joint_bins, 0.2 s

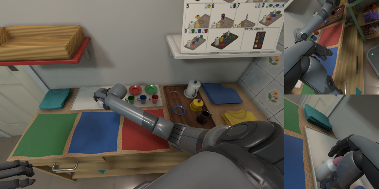R joints 24 13 -30 83 18 -45 7, 662 -39 53, 22 12 -97, 84 48 25, 56, tips 17 11 124, 27 83 125, 6 83 125, -13 40 67. L joints -21 54 27 125 -82 95 117, 312 280 238, 0 0 -100, -17 99 0, 96, tips 17 13 122, 29 -106 123, 6 -107 125, -18 -107 121. Torso joints 665. Base. Head -28 48. Camera 120 -37 659, 59 -31 -74, -47 -88 0

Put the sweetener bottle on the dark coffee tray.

128 128 128 128 128 128 128 129 128 131 128 128 125 128 128 124 128 128 128 128 128 128 128 128 128 128 128 255 128 128 128 128 128 128 128 128 128 128 128 128 128 128 128 128 128 128
